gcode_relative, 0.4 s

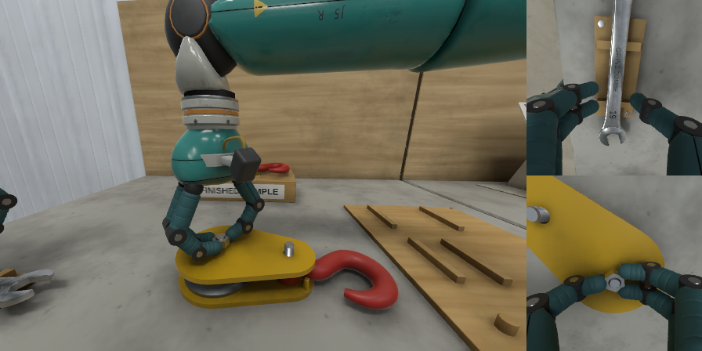R 398 75 31, 0 -1 -100, -67 74 0, 11, tips 0 -16 129, 12 12 131, -12 11 131. L 334 356 46, 0 0 -100, 100 1 0, 34, tips 0 26 145, 12 -25 147, -12 -25 146. Base. Head 4 14. Camera 201 6 174, 97 7 -24, 7 -100 0

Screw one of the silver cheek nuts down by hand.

T1 G91 G1 X-1.5 Y0.0 Z-0.3 A0.3 B0.3 C45.7 S23.5
T1 M100 (thumb) 0.0 -6.6 0.3
T1 M100 (index) 0.0 8.2 0.2
T1 M100 (middle) 0.0 9.0 0.1
T2 G91 G1 X0.0 Y0.0 Z0.0 A0.0 B0.0 C0.0 S34.5
